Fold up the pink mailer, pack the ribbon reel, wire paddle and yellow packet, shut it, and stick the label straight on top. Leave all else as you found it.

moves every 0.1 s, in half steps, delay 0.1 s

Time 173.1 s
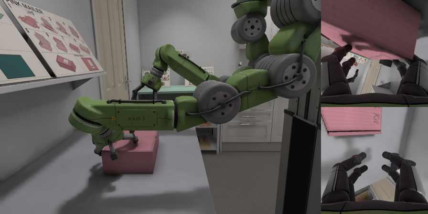C512 R476546478450587501413450504036t518474646i518526647m482526647r482474646e577529471 L463568414504562579406530482102t519558647i518440646m482442647r482557647e537524369

R440500589502502524500 Li500505502
R444502592503502530500 Li500505501
R447506592504500535500 Li500505501
R449512593503500537500
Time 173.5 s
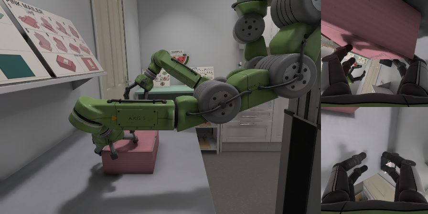C512 R464546496436577501423436504036t518474646i518526647m482526647r482474646e571530476 L463567414504562579406530482101t519558647i518441647m482442647r482557647e537524369

R452522594504500539500
R461542589504500544500
R468556585505500545500 Li500505501
R462552583503502537500
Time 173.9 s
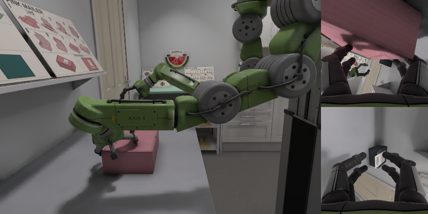C512 R453551515418558501442418502036t518474646i518526647m482526647r482474646e571536482 L463567414505562579406530482101t519558647i518441647m482442647r482557647e537524369

R448540582501502527500
R442540572503502517500 Li500505501
R449550556
R470538528502502503500
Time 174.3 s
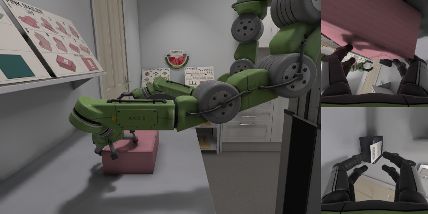C512 R442559531410543502457410501036t518474646i518526647m482526647r482474646e566538489 L463567414505562579406530482101t519558647i518441647m482442647r482557647e537524369

Li500506501
hold
Li500507501
hold
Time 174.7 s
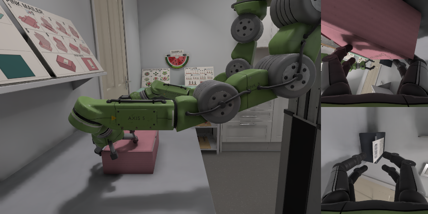C512 R440563534409542503458409501036t518474646i518526647m482526647r482474646e562537491 L463567414505562579406530482101t519558647i518441647m482442647r482557647e537524369

hold
R498500497
R497500495
hold
